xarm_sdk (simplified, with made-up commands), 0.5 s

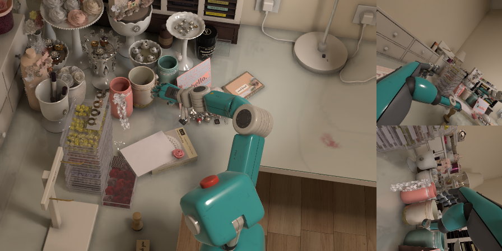R 299 -507 158, 33 -40 -85, 92 -8 39, 43, tips 10 4 82, 14 57 83, 2 57 82, -8 58 81, -18 57 72. L 321 69 179, -18 -97 16, -97 15 -17, 63, tips 10 8 81, 14 -69 82, 3 -70 83, -8 -70 80, -19 -69 68. Camera 143 682 1603, 3 -61 -79, -99 -13 6
right.set_servo_cartesian([299.3, -507.2, 158.1, 155.4, 20.1, 75.8])
right.set_gripper_position(573)
right.move_thumb(9.6, 4.4, 82.0)
right.move_index(13.7, 57.0, 82.6)
right.move_middle(2.3, 57.1, 82.4)
right.move_ring(-8.3, 57.9, 80.7)
right.move_little(-18.1, 56.8, 72.0)
left.set_servo_cartesian([320.8, 69.3, 179.2, -47.0, -76.7, 127.2])
left.set_gripper_position(850)
left.move_thumb(9.9, 7.6, 81.3)
left.move_index(13.9, -69.4, 82.1)
left.move_middle(2.6, -69.7, 82.7)
left.move_ring(-8.3, -70.2, 80.2)
left.move_little(-18.6, -68.7, 67.6)

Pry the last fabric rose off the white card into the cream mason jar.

right.set_servo_cartesian([263.1, -455.2, 129.4, 166.3, 24.4, 97.2])
right.set_gripper_position(578)
right.move_thumb(9.6, 4.5, 82.0)
right.move_index(13.8, 57.7, 82.6)
right.move_ring(-8.2, 57.9, 80.6)
right.move_little(-18.1, 57.0, 71.9)
left.set_servo_cartesian([320.7, 69.5, 179.3, -46.9, -76.7, 127.1])
